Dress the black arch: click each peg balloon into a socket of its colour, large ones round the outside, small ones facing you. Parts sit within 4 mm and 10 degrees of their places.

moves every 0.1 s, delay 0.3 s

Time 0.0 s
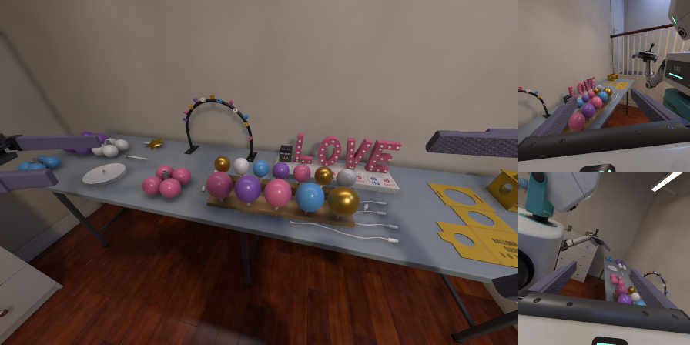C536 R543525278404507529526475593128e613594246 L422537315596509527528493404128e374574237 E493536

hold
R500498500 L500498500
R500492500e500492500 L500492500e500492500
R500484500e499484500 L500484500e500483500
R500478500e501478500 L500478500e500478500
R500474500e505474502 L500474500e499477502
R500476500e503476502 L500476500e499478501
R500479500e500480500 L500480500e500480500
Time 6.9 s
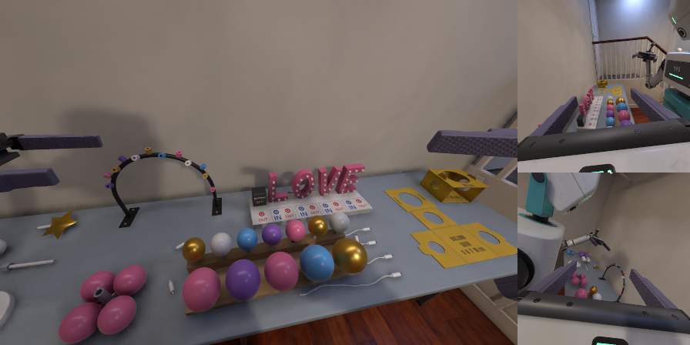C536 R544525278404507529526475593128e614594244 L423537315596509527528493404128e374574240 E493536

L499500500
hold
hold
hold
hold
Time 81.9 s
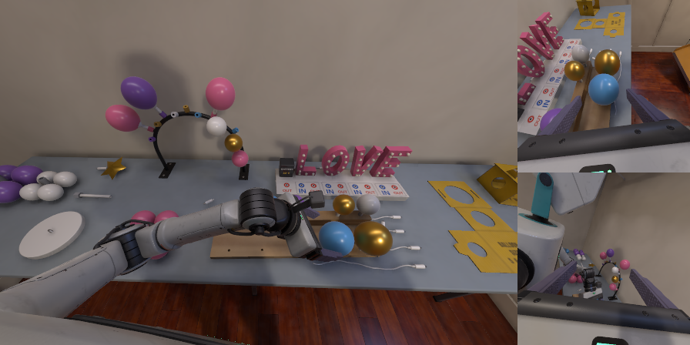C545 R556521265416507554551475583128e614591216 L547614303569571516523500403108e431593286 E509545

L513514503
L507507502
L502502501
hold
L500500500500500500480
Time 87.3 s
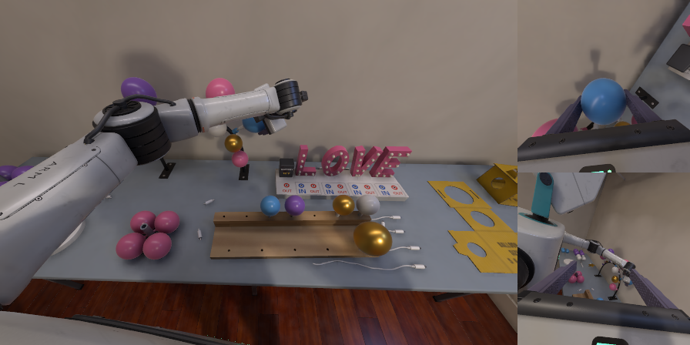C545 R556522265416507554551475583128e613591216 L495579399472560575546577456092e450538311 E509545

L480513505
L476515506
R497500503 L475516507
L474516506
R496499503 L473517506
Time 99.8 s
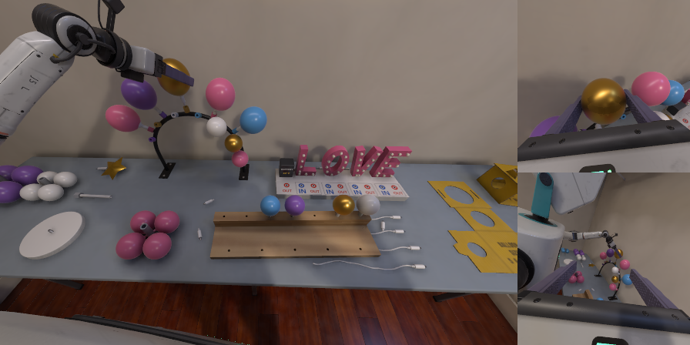C545 R556522265416507554551475583128e613591216 L436545401529553580593505463092e384544288 E509545

L499517503
L499523503
L499528504
L498532504
L498533505
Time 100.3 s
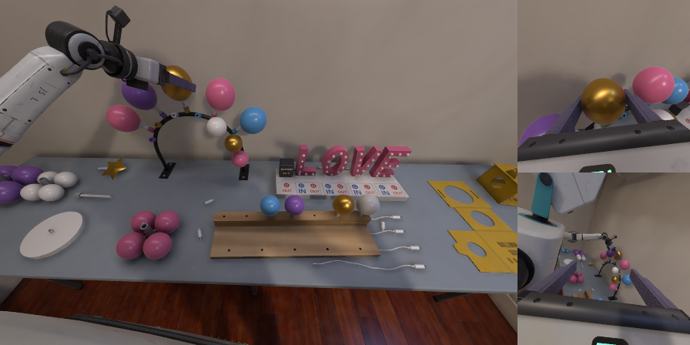C545 R556522266416507554551475582128e613591216 L436549402529551581593506463092e383546288 E509545

L498533505
hold
hold
L499526503
L499518502
L499513501
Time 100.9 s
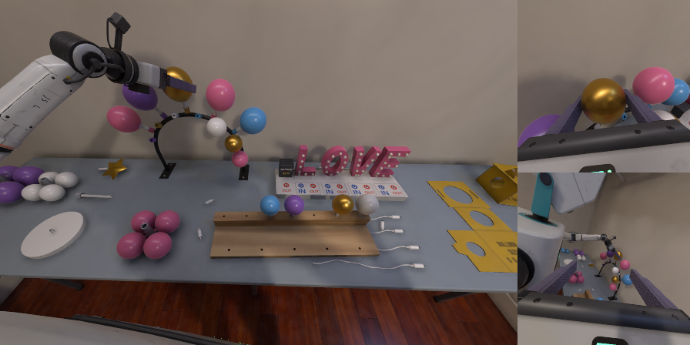C545 R555522266416507554551475582128e613591217 L436549403529547583593507463092e382547288 E509545

L499509500495500501516
L500508501
hold
L500506501
L500499499
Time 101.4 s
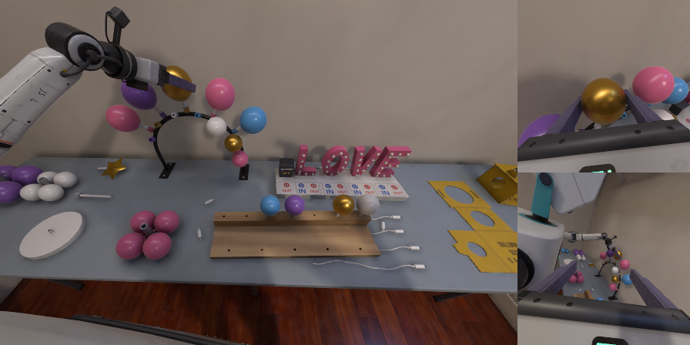C545 R555521265416507554551475583128e613591216 L436549402529551581593506463092e383546287 E509545

L498494492
L495490486
L491484476
L491480466
L501482460499502500500
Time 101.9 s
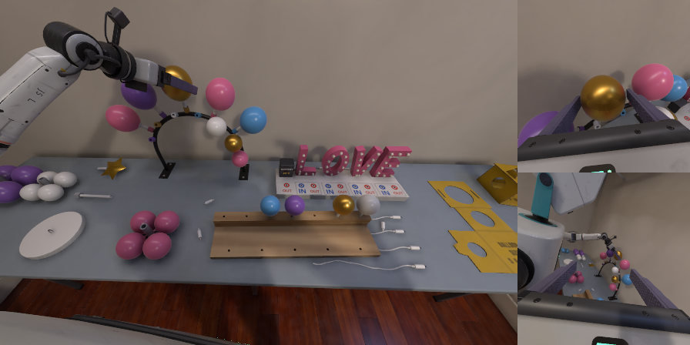C545 R556521265416507554551475583128e613591216 L435550400529553580593506463108e383546287 E509545

L514489458498505501470
L527499459497509502500
L536507460496512502500
L541514463495515502500
L542518466494517502500
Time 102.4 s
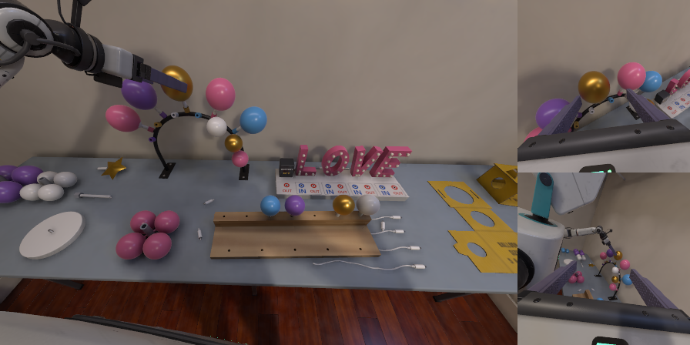C545 R556521265416507554551475583128e613591216 L437542380532554578591506459108e374542277 E509545

L543522468494518503500
L543524469495518503500
L543526471495518502500
L541529473494518502500
L540530474495518503500e513509515
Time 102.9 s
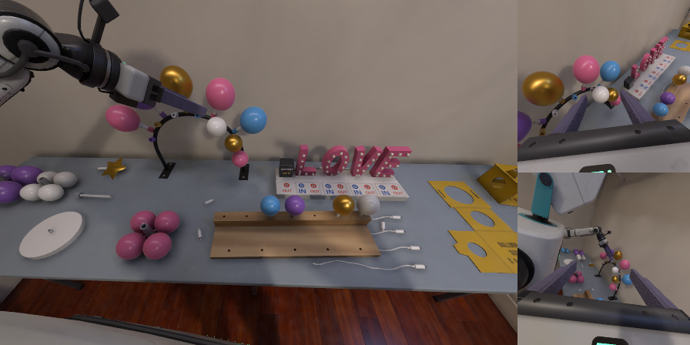C545 R556521265416507554551475583128e613591216 L460551360550563560574505433078e374543277 E509545

L540531475495517503500e514509516
L539532477495517502500
L538534479495517502500
L537535479495517503500
L536536481495517503500
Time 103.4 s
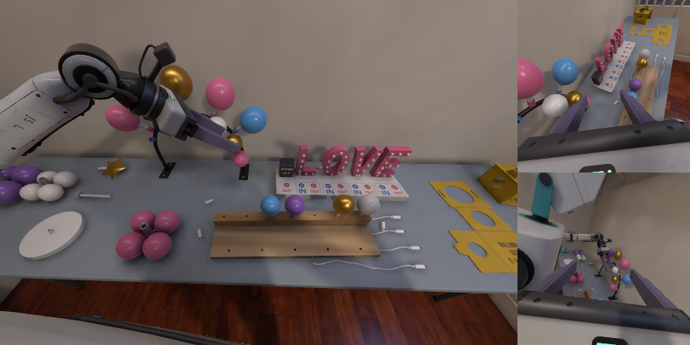C545 R556521265416507554551475582128e614590216 L482567345562570535548501412078e381548284 E509545

L536537483495516503500
L535538485496514502500
L533538488497511502500
L531535491498507501500
L523526495499504500500
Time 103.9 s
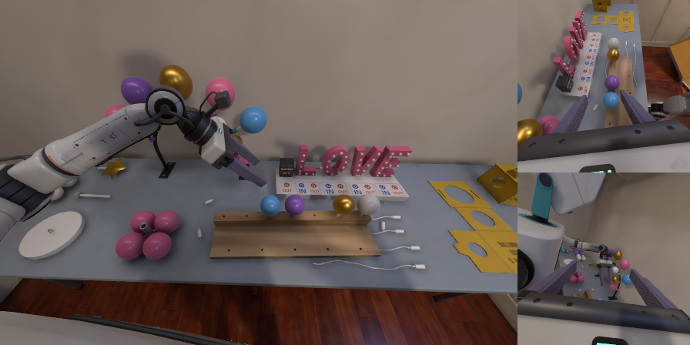C545 R556521265416507554551475582128e614590216 L503587335565576507517494402078e394557294 E509545

L514518498
L507508500
hold
L500500500
hold
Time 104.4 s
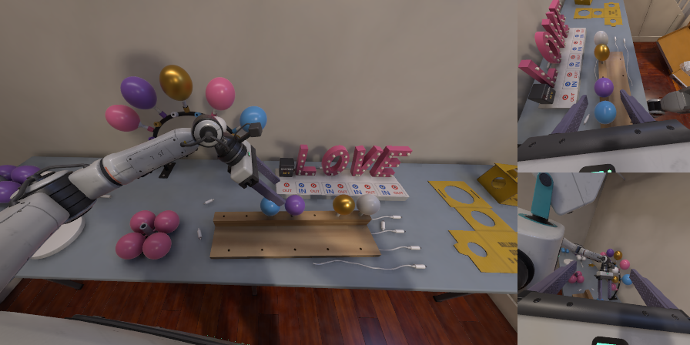C545 R556521265416507554551475583128e614590216 L516602331564576498507491401078e406565299 E509545

L501501500
L505506500
L511513499
L520523499
L526531500
L526531499
L523526499
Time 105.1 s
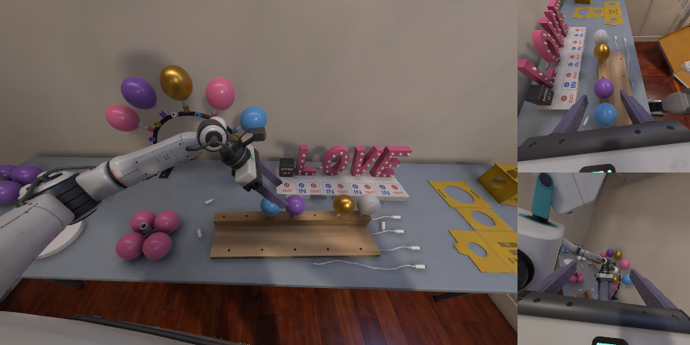C545 R556521265416507554551475583128e614590216 L518605331564576498507491401078e409566299 E509545

L517520500
L511514500
L505507500
L502502500
hold
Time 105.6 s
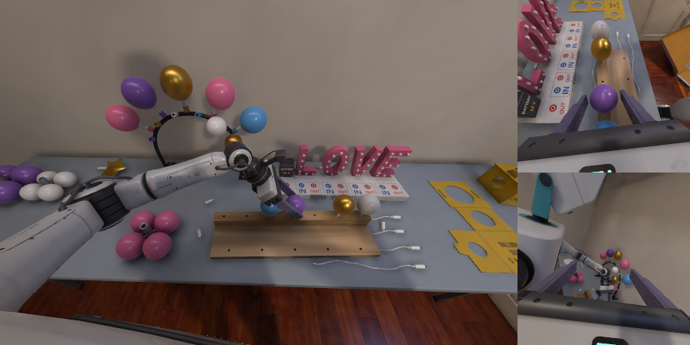C545 R556521265416507554551475583128e614590216 L531620331564576498507491401078e420573300 E509545

L500499500500500500479
hold
hold
hold
hold
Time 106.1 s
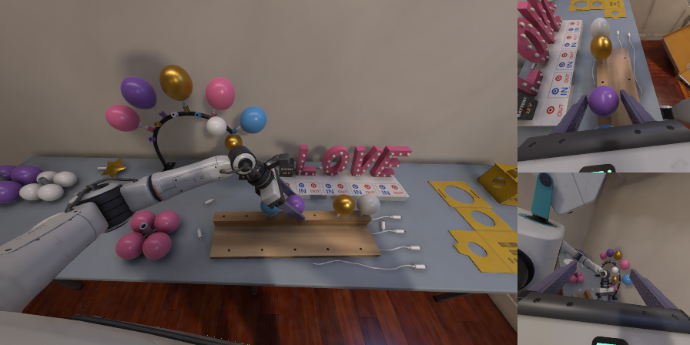C545 R556521265416507554551475583128e614590216 L533622330564576498508491401078e421574300 E509545

hold
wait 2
L500493500500500500493
L500483500500500500504
L499472501
L496463501501500501500
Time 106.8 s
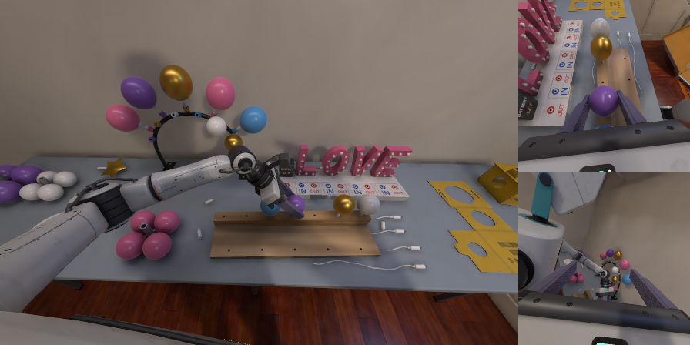C545 R556521265416507554551475583128e614590216 L533621331564576498508491401062e421574300 E509545

L491456502503500500500
L484453504504500500500
L475457507506500500500
L468462510509501500500
L462469511510501499500
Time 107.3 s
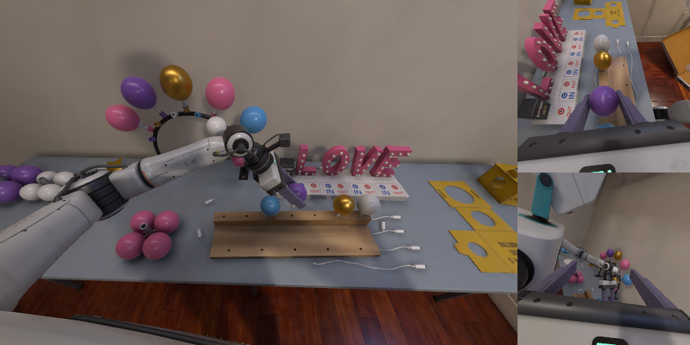C545 R556521265416507554551475583128e614590216 L531604331564577500508494401062e419567303 E509545

L457474512511500500500
L454480513512500500500
L453485514513500500500
L452490514512500500500
L451493514512500500500
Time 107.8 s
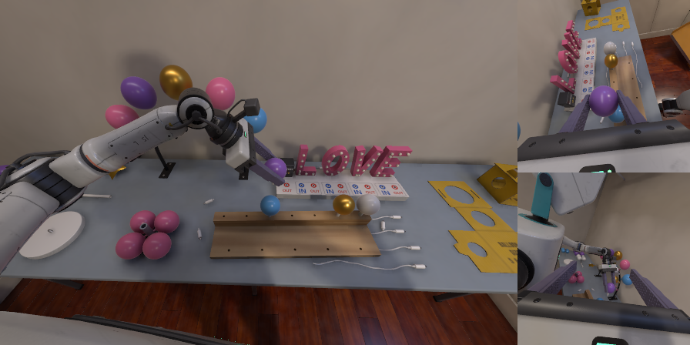C545 R556521265416507554551475583128e614590216 L512585337565575514508511401062e402558299 E509545

L450495515512501499500
L450496515512501499500
L450498514513500500500
L451500514513500500500
L451501515512500500500
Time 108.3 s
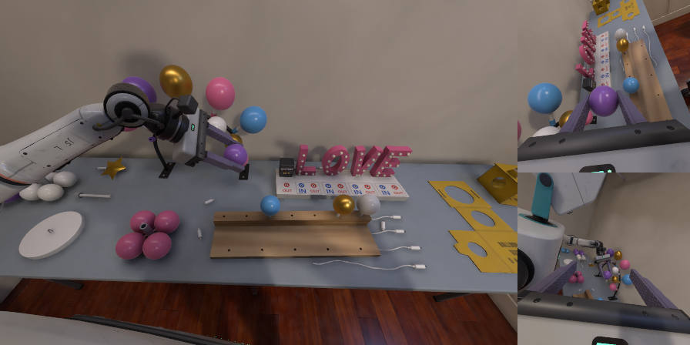C545 R556521265416507554551475583128e614590216 L484579345565569531508535406062e381553283 E509545

L450502515512500500500
L450503514512500500500
L450503514513500500500
L451504515513500500500
L451505515513500500500
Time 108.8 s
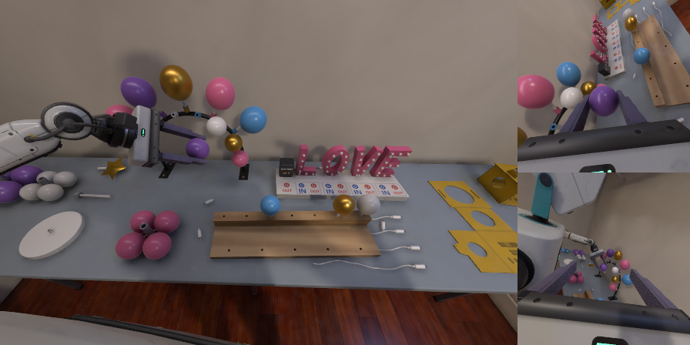C545 R556521265416507554551475583128e614590216 L457579353566559546508556417062e367545262 E509545

L451505515513500500500
L451505515512500500500
L451506515511500500500
L452507515510500500500
L453508516509500500500
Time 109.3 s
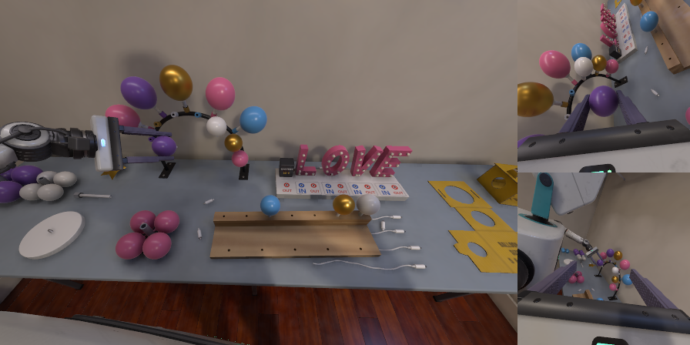C545 R556521265416507554551475583128e614590216 L429581361566546559509574433062e363535250 E509545

L455509516506500500500
L462509515503500500500
L472508515502500500500
L485508514e506512517
L495506513e506508512
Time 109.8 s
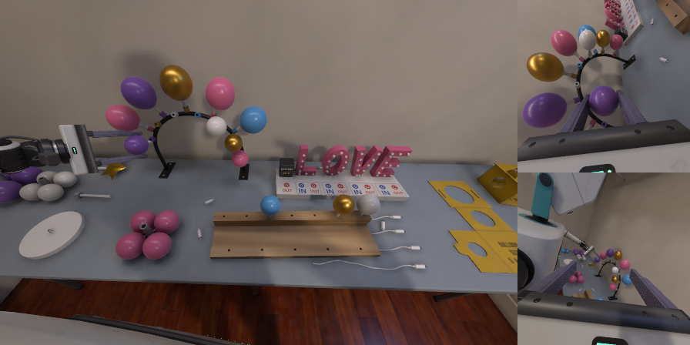C545 R556521265416507554551475583128e614590216 L402585369567535566509584447062e364540253 E509545

L499503508
hold
hold
hold
L500500502
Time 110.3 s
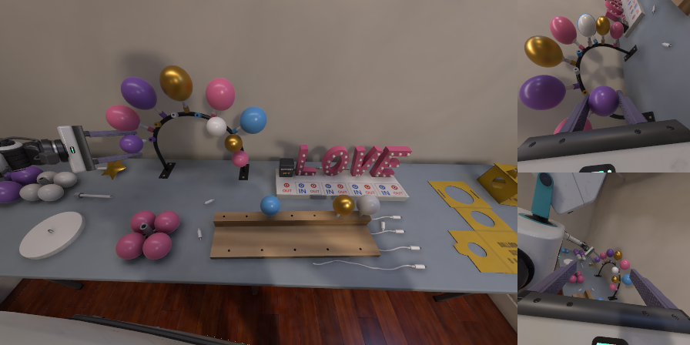C545 R556522265416507554551475583128e613591216 L394589376567534566509585448063e367548261 E509545

L500504508
L501507514
L500507513
L500504509
L500503506
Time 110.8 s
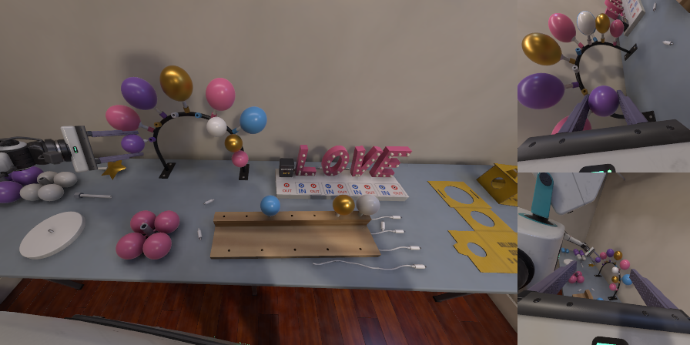C545 R556522265416507554551475583128e613591216 L394590378567534566509585448063e368549262 E509545

L501504507
L500506510
L500506511
L500505509
L500506508
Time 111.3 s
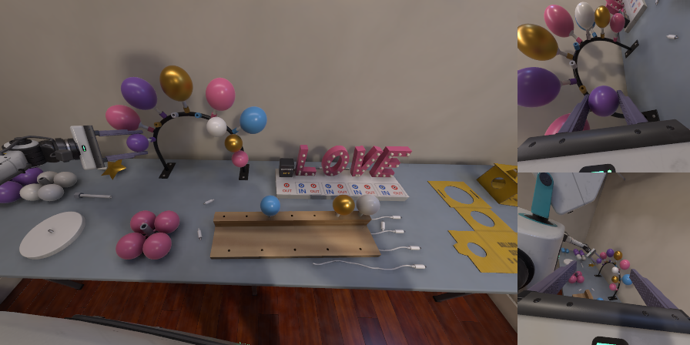C545 R556522265416507554551475583128e613591216 L394593383567534566509585448063e371553268 E509545

L500507509
L500508510
L500508510
hold
L500509511
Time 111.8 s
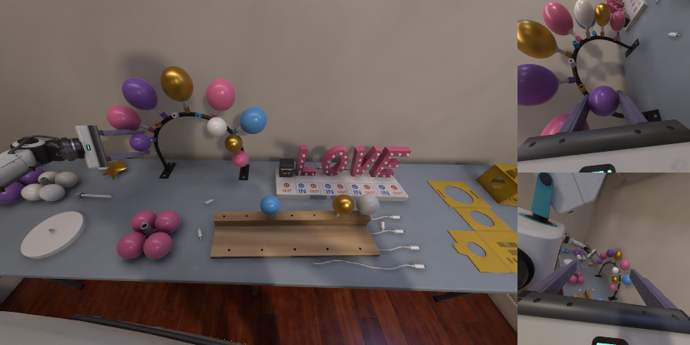C545 R556522266416507554551475582128e613591217 L394594386568533566509585448063e374555274 E509545

hold
hold
hold
L500506508
L500504506
L500503504
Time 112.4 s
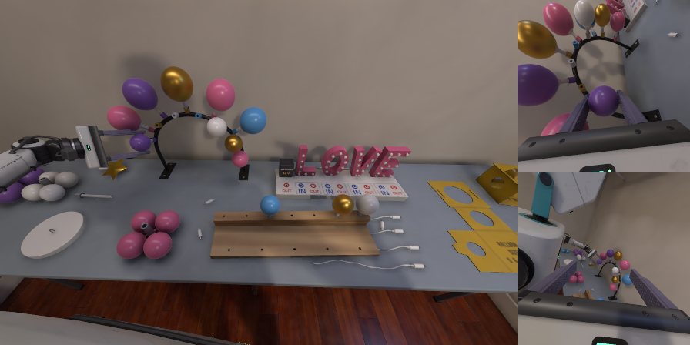C545 R555522266416507554551475582128e613591217 L394594387568533565509585448063e375556275 E509545

L500502503500498501515
hold
hold
hold
L501501502
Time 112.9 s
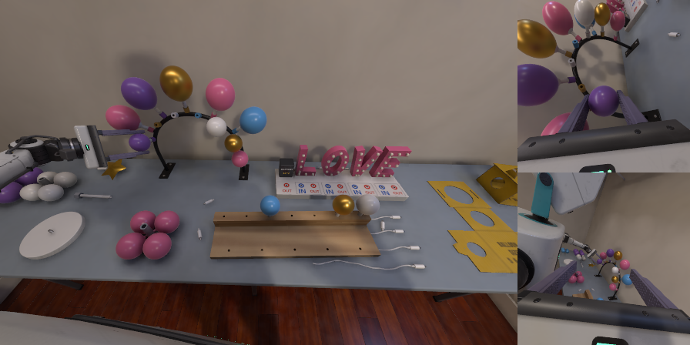C545 R556522265416507554551475583128e613591216 L394594385567534566509585448063e374555272 E509545

hold
L498499498
L494497494
L489494489
L483491483
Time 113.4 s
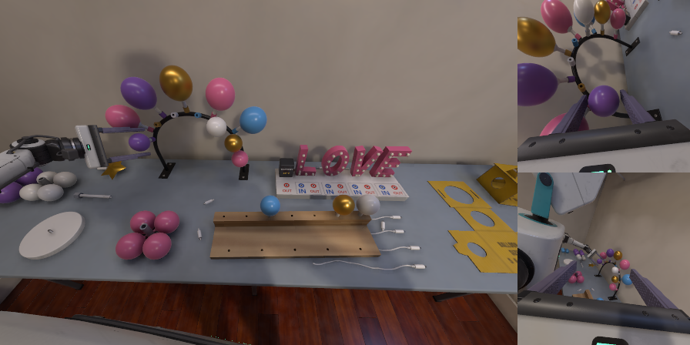C545 R556521265416507554551475583128e613591216 L394594386566534567509585448078e374555272 E509545

L482490480
L493490482
L510490486
L528488487499501499500
L542487485497501499500
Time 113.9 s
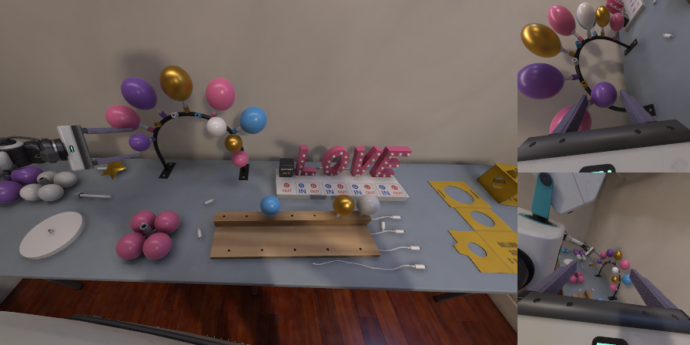C545 R556522265416507554551475583128e613591216 L387590379566534567509585448078e370551265 E509545

L549488484495501500500
L551491484493502500500
L552493485491502499500
L552494486490502499500
L553495486490503499500
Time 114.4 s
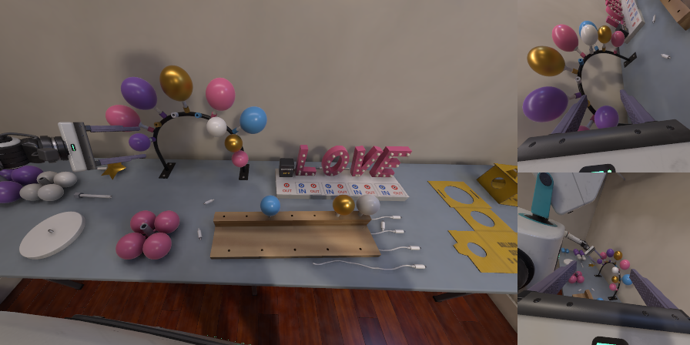C545 R555522265416507554551475583128e613591216 L404584371567537565509583444078e364541254 E509545

L553497486489503499500
L553499485488502499500
L552500485488502499500
L552501486489502499500
L552502487489502499500
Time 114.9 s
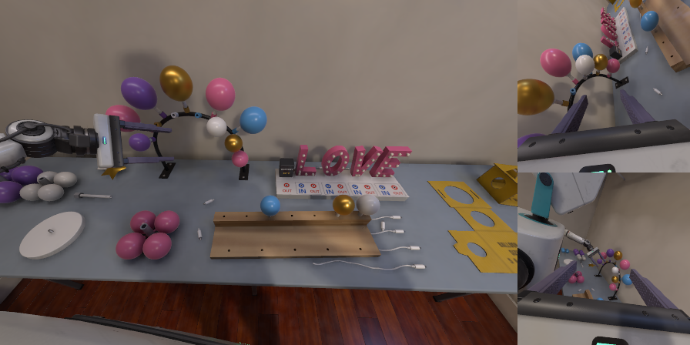C545 R556522265416507554551475583128e613591216 L433581363570547554507571430078e364540255 E509545

L552503486488502499500e513512528
L552505486488501499500e516511530
L553505486489501499500e519512531
L553507486489502498500e522511532
L552507486489502498500e525511532
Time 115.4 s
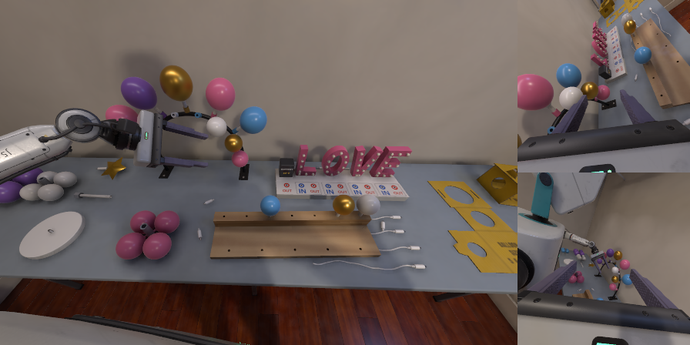C545 R556521265416507554551475583128e614591216 L460582355572556542505556417078e370547267 E509545

L551507486489502499500
L552508486489502499500
L552510487488502499500
L551511487489502499500
L551513487489502499500
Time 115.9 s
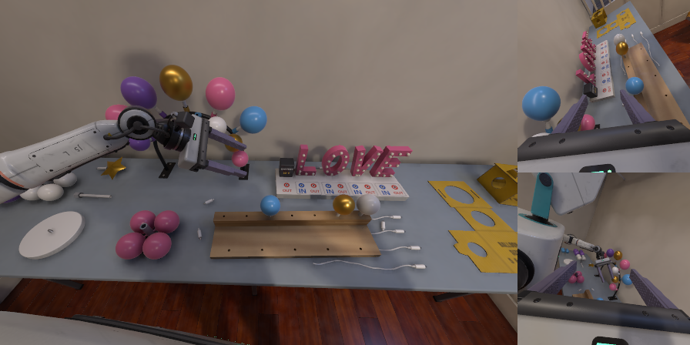C545 R556521265416507554551475583128e614590216 L492585347574562525503534406078e383553285 E509545

L551513487489502499500
L550514487490502499500
L550515487492501499500
L549517488493501500500
L547518489495501500500
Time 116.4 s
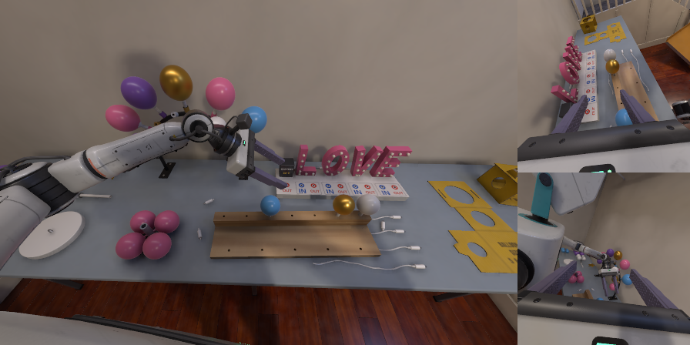C545 R556521265416507554551475582128e614590216 L521592339576565507499512401078e404559300 E509545

L544518491497500499500
L533515494
L520510497
L508505499
L502502499500500500500
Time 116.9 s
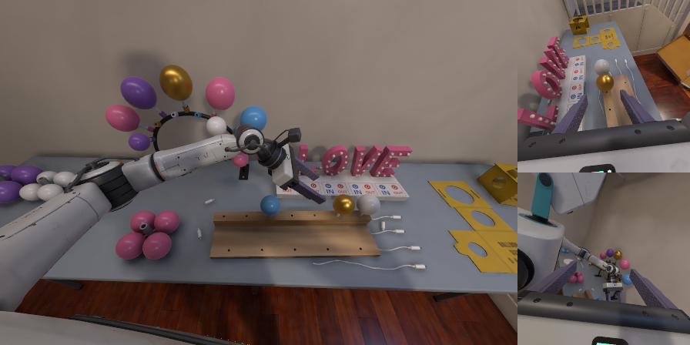C545 R555521265416507554551475583128e614590216 L548601333576564497497500400078e427565305 E509545

hold
hold
L506505500
L514512500
L525520499
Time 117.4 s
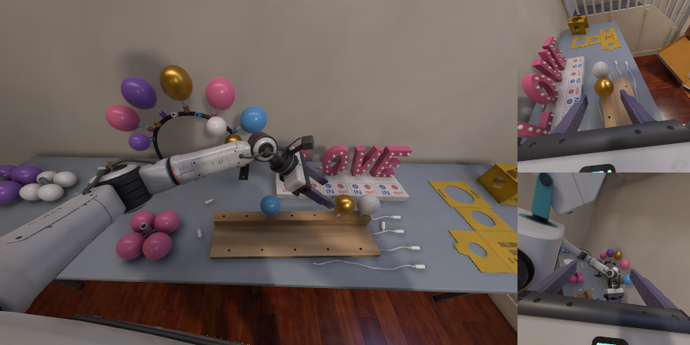C545 R556521265416507554551475583128e614590216 L553604332577564497497500400078e432566306 E509545

L531526499
L531526498
L527522499
L520517500
L514512500
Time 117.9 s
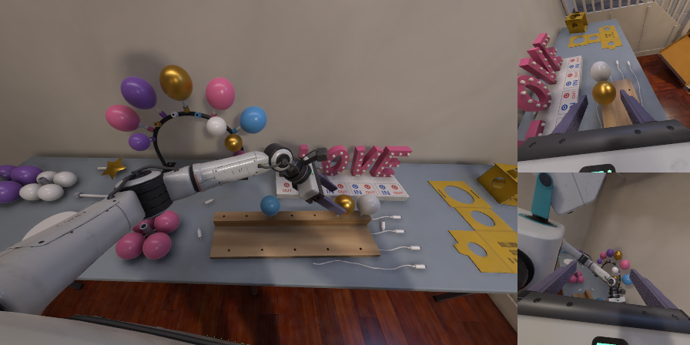C545 R556521265416507554551475583128e614590216 L565614331576564497496500400078e442570304 E509545

L507506500
hold
hold
L500500500500500500479
hold
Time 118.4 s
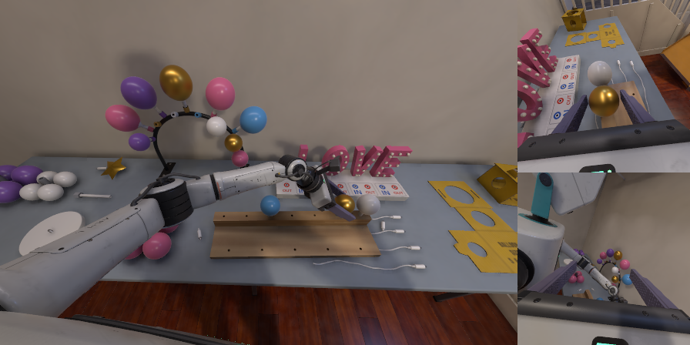C545 R556521265416507554551475583128e614590216 L573621331577564497497500400078e453572302 E509545

hold
hold
hold
hold
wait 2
L500492500500500500493
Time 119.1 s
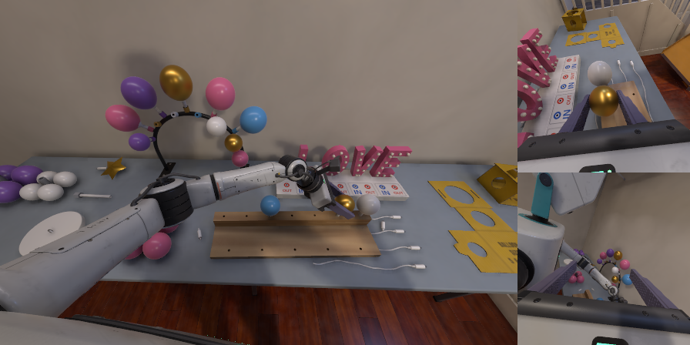C545 R556521265416507554551475583128e614590216 L573621331577564497497500400062e453572302 E509545

L499484500500500500504
L493481501
L485481503
L471482505502500500500
L459482506503500500500
L452482508504500500500
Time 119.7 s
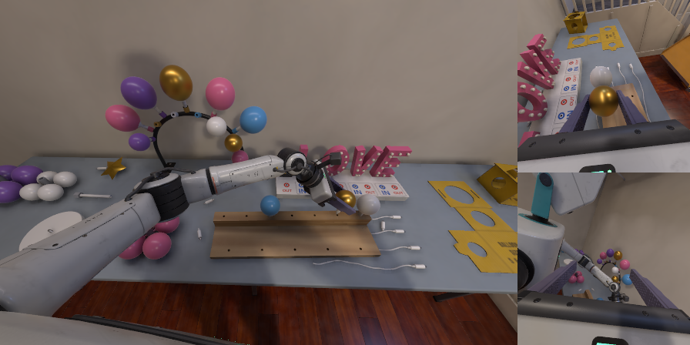C545 R556521265416507554551475583128e614590216 L571614331577564498497500400062e451570303 E509545

L451483509506501500500
L451485509508501500500
L450485509510501499500e450490492
L449486510511500499500
L450486510511500500500
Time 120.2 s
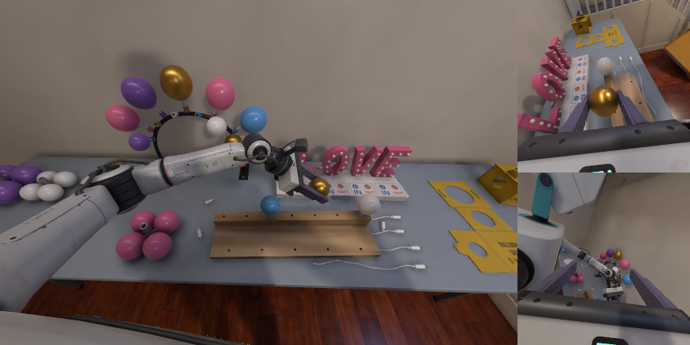C545 R556521265416507554551475583128e614591216 L547604336577564504497509400062e429566305 E509545

L450486510512501500500
L450486511512501500500
L450487511511500500500
L450486511511500500500
L450487511512500500500
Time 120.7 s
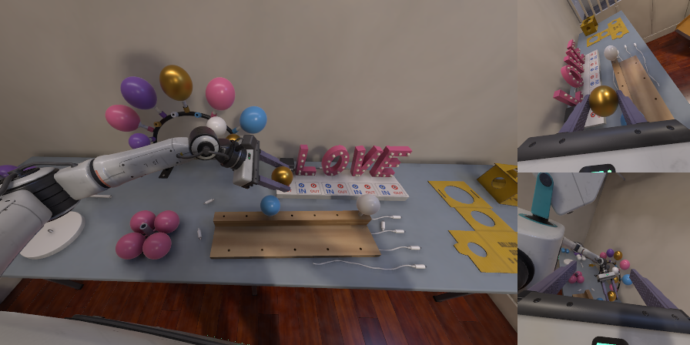C545 R556521265416507554551475583128e614591216 L519596341577561518497532405062e402561298 E509545

L450487511512500500500
L450486511512500499500
L450486512512500499500
L450487512512500500500
L450487512512500500500
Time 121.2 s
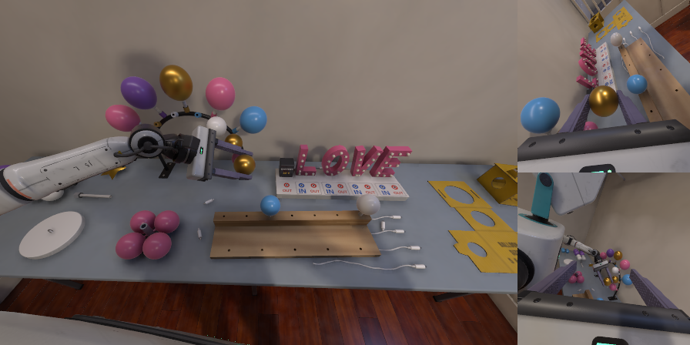C545 R556521265416507554551475583128e614591216 L491589347577555532498552415062e381555282 E509545

L450487512512501500500
L450487513512501500500
L450488513512500500500
L450488513512500500500
L451488514512500499500
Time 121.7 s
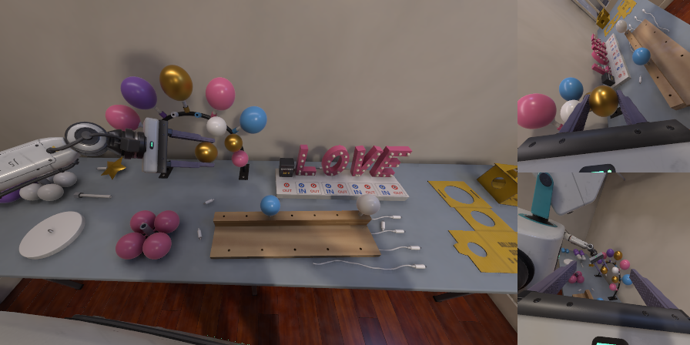C545 R556521265416507554551475583128e614591216 L462581354578546543498570429062e368548264 E509545

L451488515512500499500
L451489516511500500500
L451490517509500500500
L452491519508500500500
L454494521506500500500e505512514
